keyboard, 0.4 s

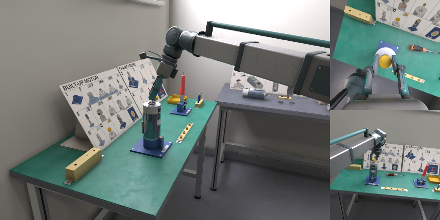R -42 263 878, -40 92 -2, -3 1 100, 35. Base. Camera 500, 1 35 94, 100 -2 0

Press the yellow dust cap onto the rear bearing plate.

> a1 f4 s1 x9
